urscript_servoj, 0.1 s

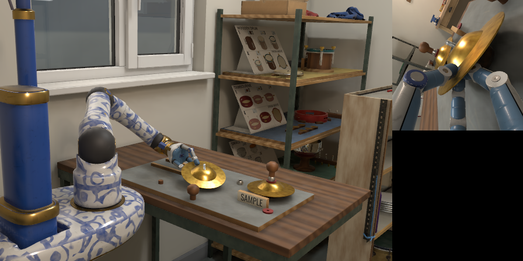R joints -55 72 -46 86 -23 82 -52, 485 -22 939, -18 -97 -13, 2 13 -99, 0, tips 0 -8 146, 4 5 145, -5 4 145. Torso joints 524. Base. Camera -712 -1019 1433, 75 62 -23, 65 -76 3
servoj([-0.9631, 1.2529, -0.8102, 1.5082, -0.4100, 1.4349, -0.9012])
rq_move(255)
set_thumb([0.000, -0.008, 0.146])
set_index([0.004, 0.005, 0.145])
set_middle([-0.005, 0.004, 0.145])
set_torso([0.524])
set_base([0.000, 0.000, 0.0000])

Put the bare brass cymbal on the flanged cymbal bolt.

servoj([-0.9642, 1.2382, -0.8061, 1.5248, -0.4012, 1.4146, -0.8936])
rq_move(203)
set_thumb([0.000, 0.015, 0.131])
set_index([-0.021, -0.012, 0.123])
set_middle([0.021, -0.012, 0.123])
